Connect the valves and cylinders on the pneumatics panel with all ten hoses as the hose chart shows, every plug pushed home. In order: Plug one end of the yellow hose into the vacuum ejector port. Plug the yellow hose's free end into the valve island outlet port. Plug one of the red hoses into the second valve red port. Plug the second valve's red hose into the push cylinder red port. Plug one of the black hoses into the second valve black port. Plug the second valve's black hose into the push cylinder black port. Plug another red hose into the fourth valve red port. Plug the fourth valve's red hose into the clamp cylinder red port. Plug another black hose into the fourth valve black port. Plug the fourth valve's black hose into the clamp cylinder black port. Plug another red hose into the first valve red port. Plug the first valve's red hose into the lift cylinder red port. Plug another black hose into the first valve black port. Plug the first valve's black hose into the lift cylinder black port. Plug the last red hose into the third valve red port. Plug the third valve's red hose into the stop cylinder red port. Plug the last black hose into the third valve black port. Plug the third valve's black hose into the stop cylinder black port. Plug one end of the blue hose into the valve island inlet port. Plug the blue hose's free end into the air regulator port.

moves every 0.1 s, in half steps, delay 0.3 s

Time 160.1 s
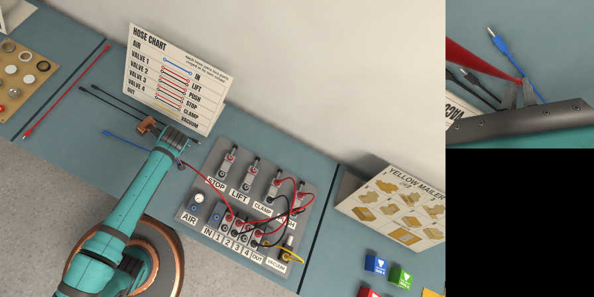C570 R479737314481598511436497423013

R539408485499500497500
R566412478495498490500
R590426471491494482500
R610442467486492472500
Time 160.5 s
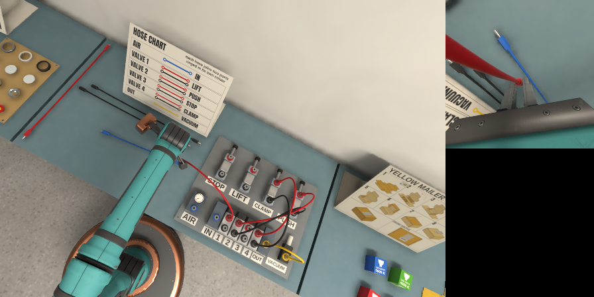C570 R482727314482598511436497423013

R617454465480490464500
R619460464477490461500
R619462464476488458500
R621466471476488458500
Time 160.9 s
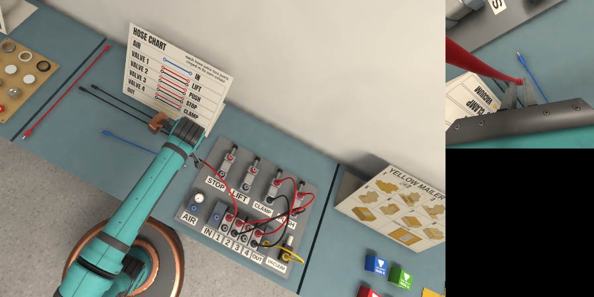C570 R499714309493600505439500421013

R623470480475488460500
R626480495475490460500
R627490511473490461500
R627500523475490462500
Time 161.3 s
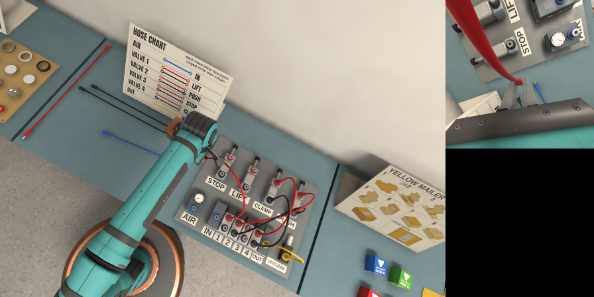C570 R524707303521597490446503416013

R627506525477490467500
R624508507486494479500
R618510482492496487500
R603518463
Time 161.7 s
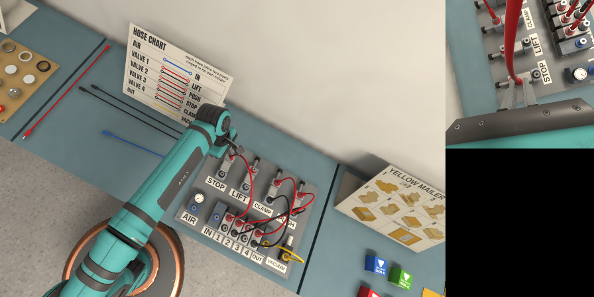C570 R545706305541589478451501413013

R582528456
R556536466
R533536477
R514524490
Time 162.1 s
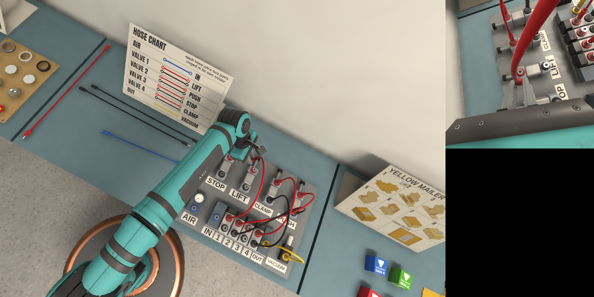C570 R565709303548584475453500412013

hold
hold
R498500499
hold
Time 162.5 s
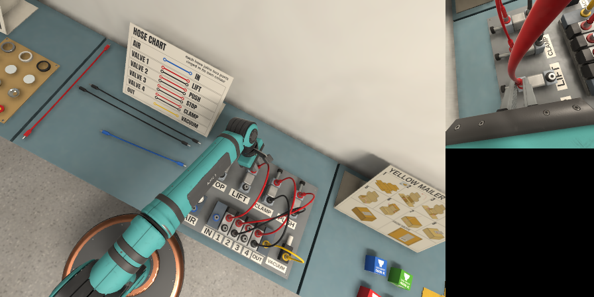C570 R572715299548584475453500412013

hold
hold
R500508500
R500520500
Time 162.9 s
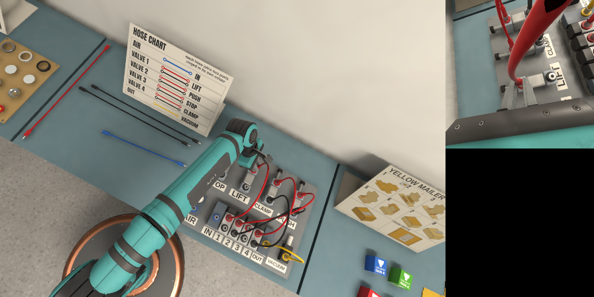C570 R572715299548584475453500412013

R500526500
R499524497
R497518497
R499512497
hold
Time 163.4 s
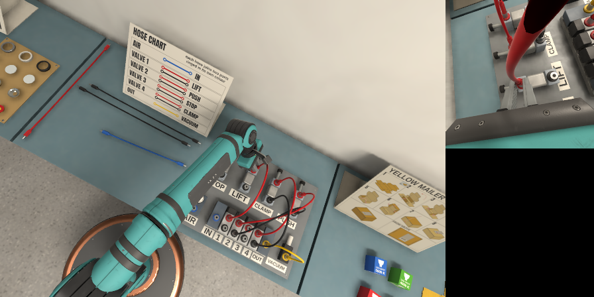C570 R572718299548584475453500412013

R499504497
hold
hold
R499510497
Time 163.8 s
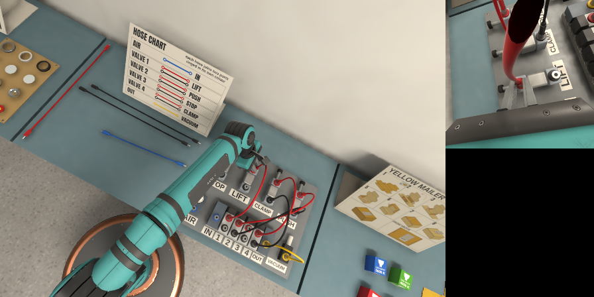C570 R572721299549584475453501412013

R499516497501500504500
R499522497
R499524497
R499522497501500504500
hold
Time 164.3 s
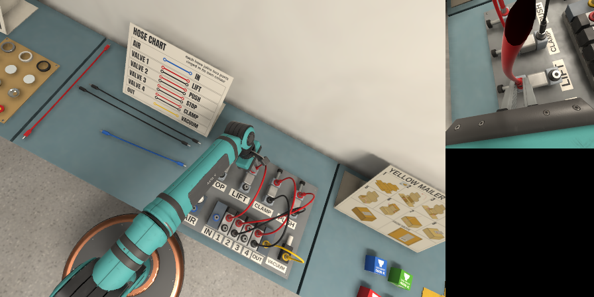C570 R572722299549584475453501412013

hold
R499504497501500503500
R499496497500500500500
R499494497
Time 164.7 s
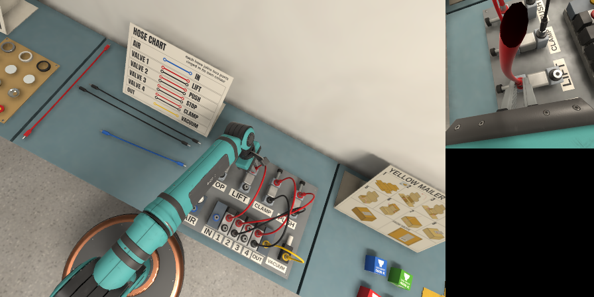C570 R572723299548584475453500412013

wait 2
R499496497500500500513
R496496499
R483480507
R467462518
R441448539
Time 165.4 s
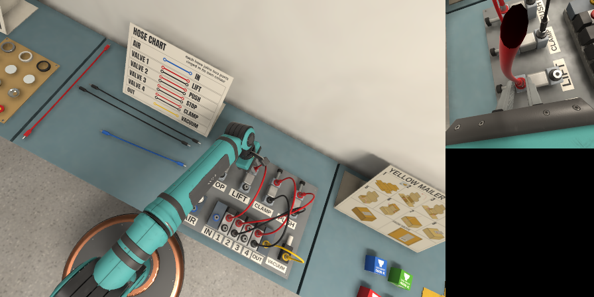C570 R571723299548584475453500412026

R419450553501504498500
R399458563506514496500
R394464560516530490500
R402470548532554481500
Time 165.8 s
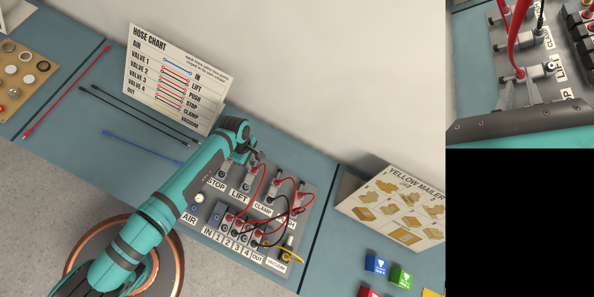C570 R564716304548584475453500412026

R417474534545576473500
R432476522553590467500
R439478518556592466503
R442484515556592466500
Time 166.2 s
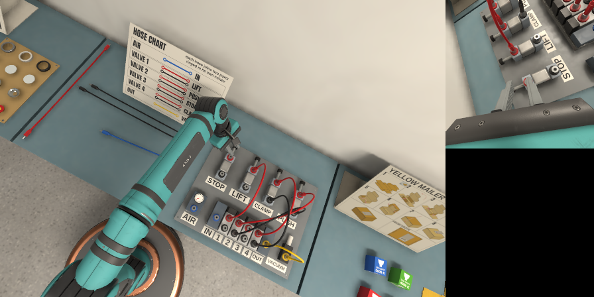C570 R544710315549583474430521432026

R442492515557590466500
R441500514557590466500
R441508514558590464500
R442516515558590464500
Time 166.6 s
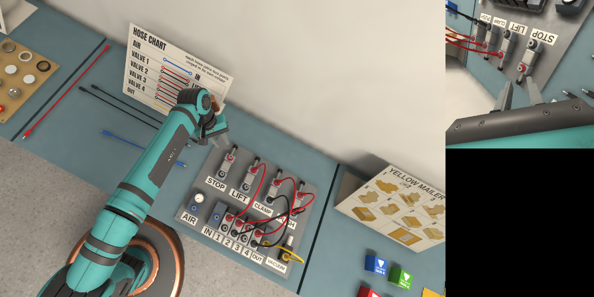C570 R534707318552581473414550486029

R447520514558590464500
R448524512560588465500
R448530510560588465500
R448534510562588466500
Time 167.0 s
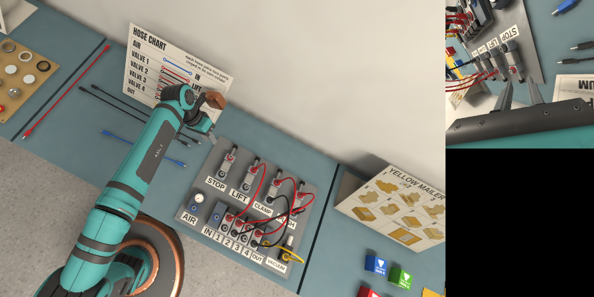C570 R523709321554580473439559552029

R448536512562588466503
R446540511559584467500
R441542512555578468500
R443540513542556476500
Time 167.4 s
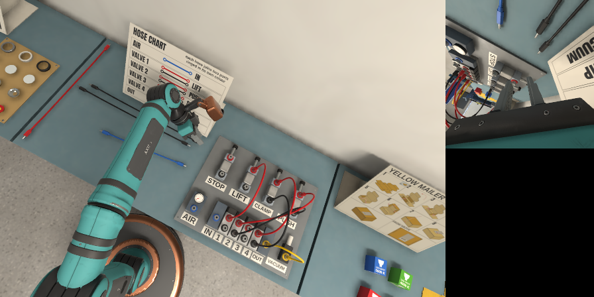C570 R512716324557578473501533595032

R449536513526534485500
R470522509512516496500
hold
R499500497
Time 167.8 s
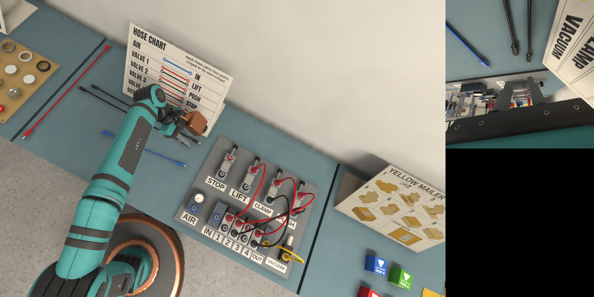C570 R502724326559576472541502591032

hold
hold
R499520497
R498542499
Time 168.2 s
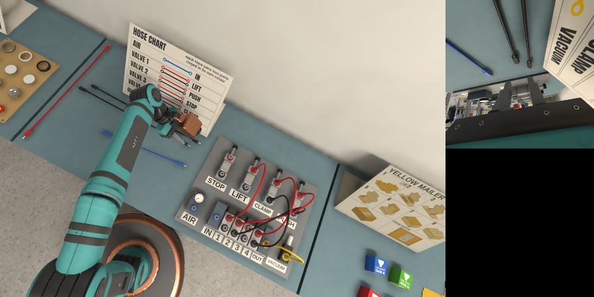C570 R500725327558577472544500590032

R498560499
R498560499
R499550497
R499536497
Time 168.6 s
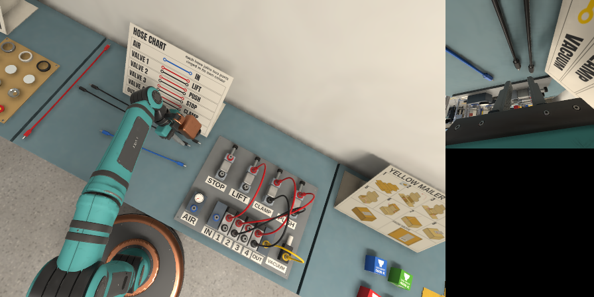C570 R500730327558577472543500590032

R499518496
hold
R501498498
R501498498502500501467
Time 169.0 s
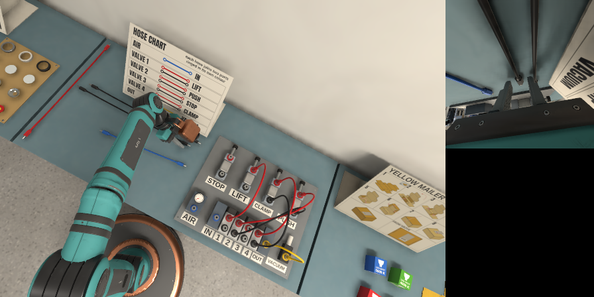C570 R500740327558577472544500590032

hold
R499496497500500500500
hold
hold
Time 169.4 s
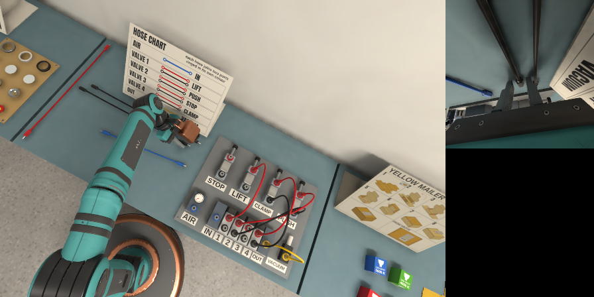C570 R500740327558577472544500590016

R501498498
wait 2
R502474494
R506448489502500501500
R508422471506502500500
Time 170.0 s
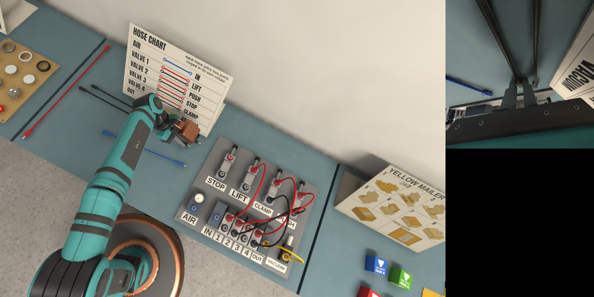C570 R500740327558577472544500590013

R509412448515506499500
R510416425534514494500
R513428411551524494500
R512444407563530495500
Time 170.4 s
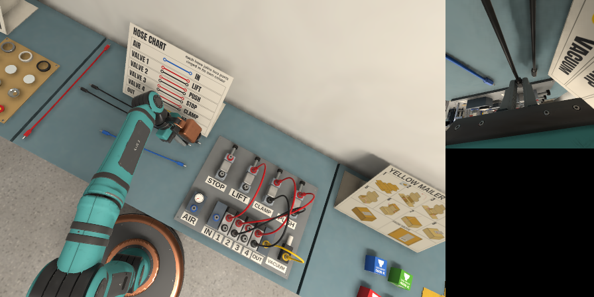C570 R501729323557578474545497589013

R512452413566532499500
R511456417566532503500
R511456417568532506500
R511454415566532509500
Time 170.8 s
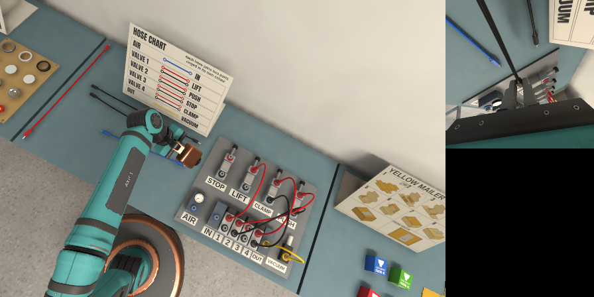C570 R503718309557582491557469576013

R510454413565532513500
R513456411563532519500
R516458413563532521500
R518464420556530523500
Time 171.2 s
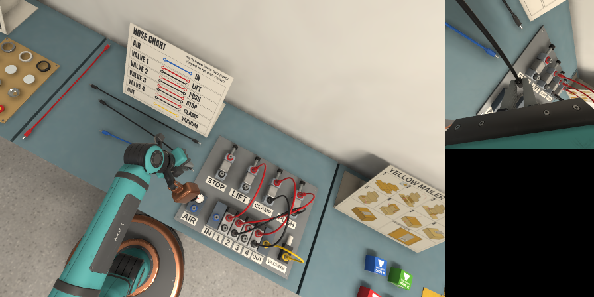C570 R506710293553583515572446544013

R521472429549526523500
R523478436543522523500
R526484441537520521500
R526488446535518522500
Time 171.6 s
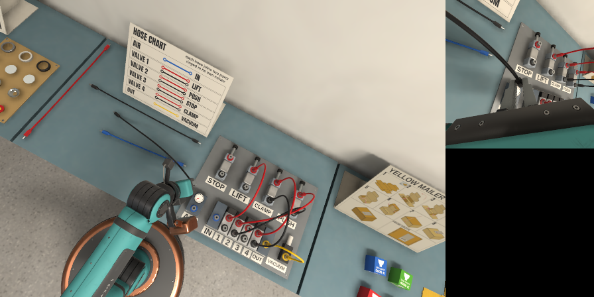C570 R509703278547580537585447507013

R526492447533518521500
R529492451531516521500
R529494451528514522500
R532498454528514522500
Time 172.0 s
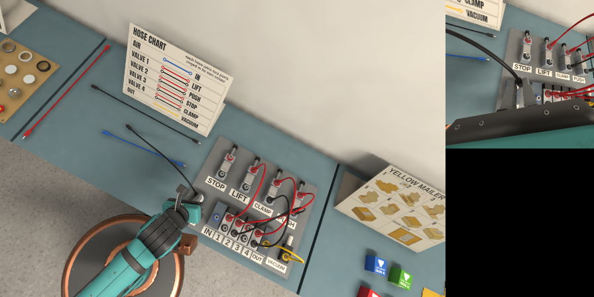C570 R514701267540576551591462484013

R534498454526514523500
R538500449525512521500
R544500445519510519500
R547504442518508516500
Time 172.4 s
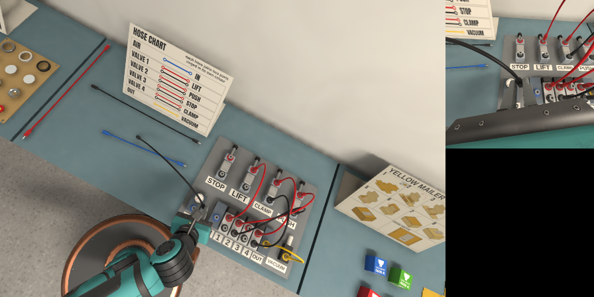C570 R519700258535570562593480470013

R549506440514506515500
R557516443510504509500
R564528454
R561546474
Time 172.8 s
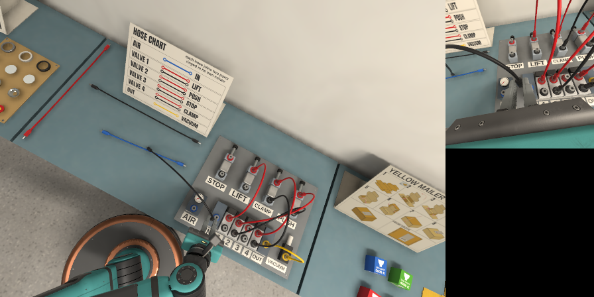C570 R527700248531565569593496463013

R551556492
R533556502
R516546503
R504526501
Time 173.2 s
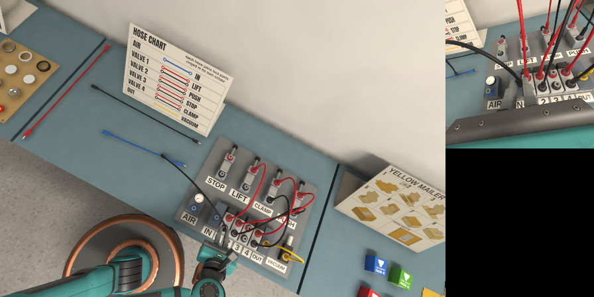C570 R539707241530564571592500462013

hold
R498500499
hold
R498498499502500501500
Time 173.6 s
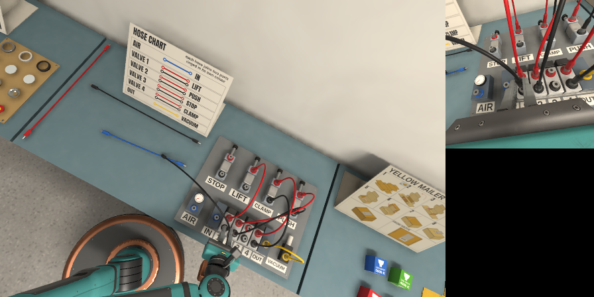C570 R542714242530564570592499461013

hold
hold
R499510497
R498522499502502501500
R498528499
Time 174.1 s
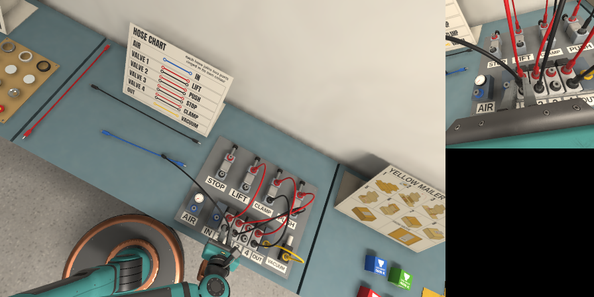C570 R542714242530564571592500461013

R500524500
R501518498
R499514497
hold
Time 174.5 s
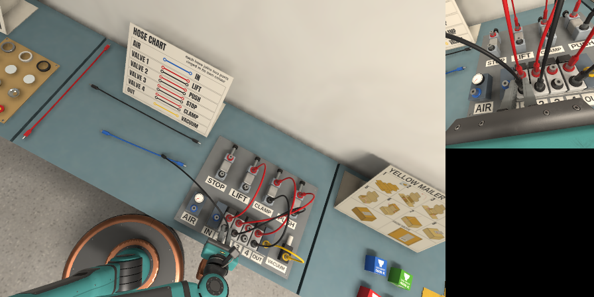C570 R542719242530564571592500460013

hold
hold
R500510500497500501500
R500516500496498501500
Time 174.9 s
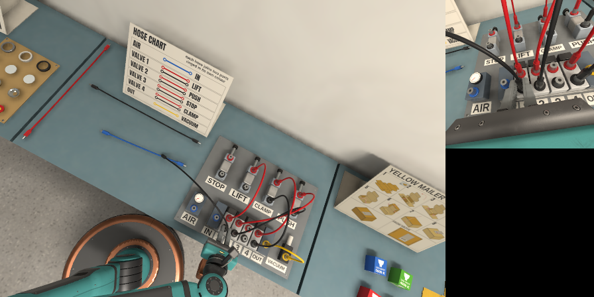C570 R542720242531563571592500460013

R500520500495498503500
R500522500495500503500
hold
R500514500
hold
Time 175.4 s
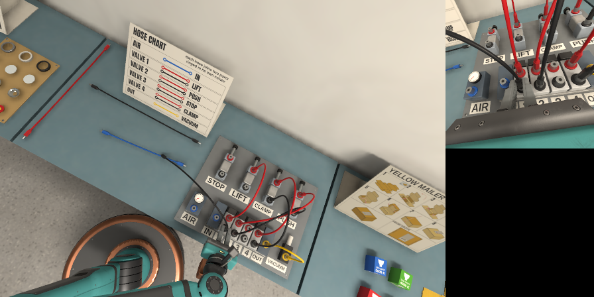C570 R542722242530564571592500461013

hold
R500502500499500502500
R499496497500500500500
R499494497
R499494497500500500500
hold
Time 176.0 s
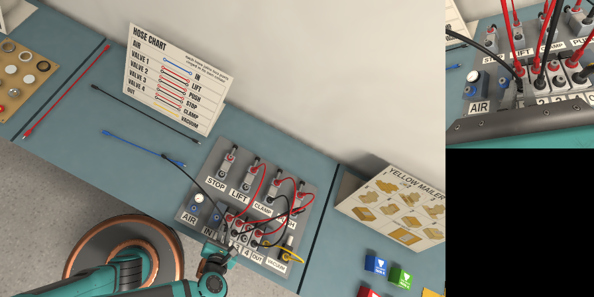C570 R542722242530564571592500461013

hold
R499496497503500499513
R497496495
R490484480
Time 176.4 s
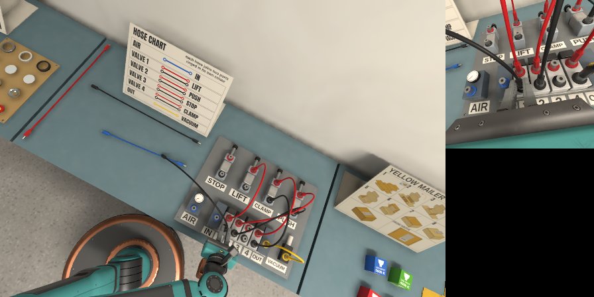C570 R542722242530564571592500461013

R483466461500500500500
R475452449
R472448451
R464442475499498497500
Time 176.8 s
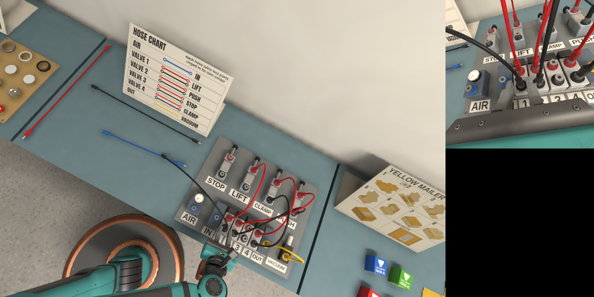C570 R541721240530563571592500461026

R454436504496492494500
R439424537484474480500
R431418557473456466500
R430418565464436450500
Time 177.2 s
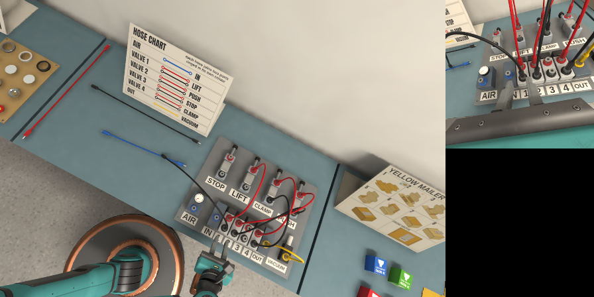C570 R535711233531563571592499461026

R435424563458422442500
R442432561457414439500
R446438560459410440503
R446450562462408443500
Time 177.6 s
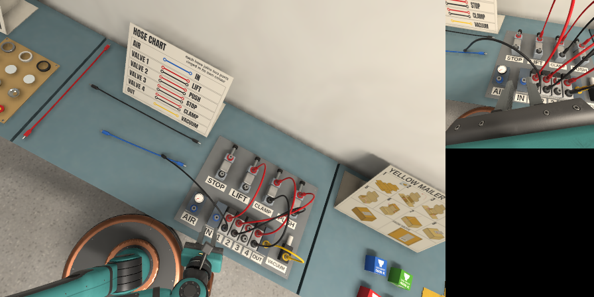C570 R523697243526570567596472493026

R445462564465408446500
R444480568468410451500
R445496570471408455500
R446516573473404455500
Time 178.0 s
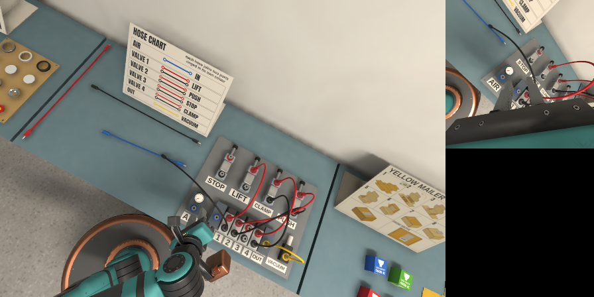C570 R512686255518579559565446553029

R446532575474400458500
R446544575476396458500
R446552575477392461500
R446554573480390464500
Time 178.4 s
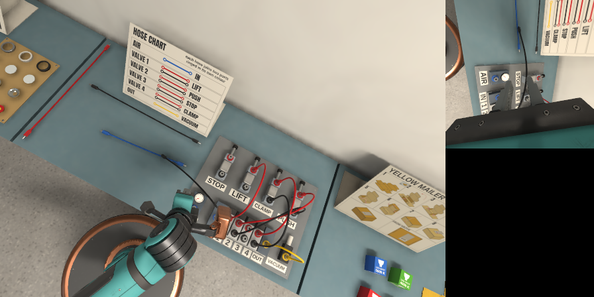C570 R502686267510586551505449586029

R446556573482388467500
R447556571485388470500
R445556570486386472500
R445556570489386475500
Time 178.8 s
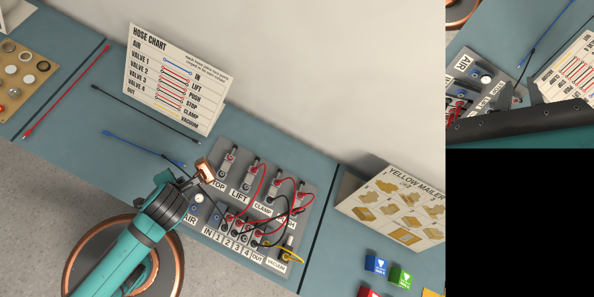C570 R492695281501591541437469571029

R445556570492384479503
R443560572495384484500
R439564577496384486500
R444566580499400491500
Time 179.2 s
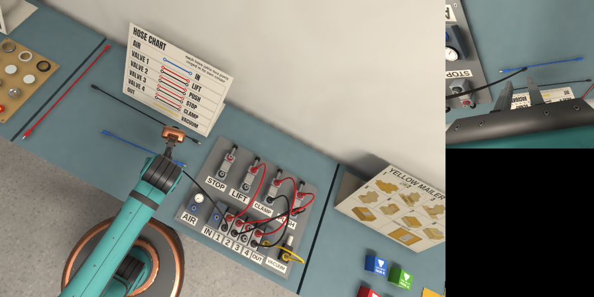C570 R481707296492596528400491501032

R454566582499422496500
R479558569501450498500
R506542551502474501500
R518524527502490501500
